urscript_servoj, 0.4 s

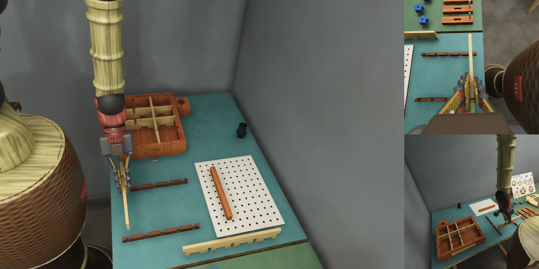R joints -20 21 30 133 90 -22 13, 323 -1 981, 6 -38 -92, -99 -13 -1, 8. Torso joints 407. Base. Camera 432 -581 1743, 15 72 -68, 99 -14 8
servoj([-0.3562, 0.3739, 0.5205, 2.3258, 1.5751, -0.3817, 0.2342])
rq_move(239)
set_torso([0.407])
set_base([0.000, 0.000, 0.0000])

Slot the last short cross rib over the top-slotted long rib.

servoj([-0.6049, 0.4284, 0.2930, 2.4104, 1.7566, -0.4144, -0.0840])
rq_move(255)
set_base([0.000, 0.000, 0.0003])
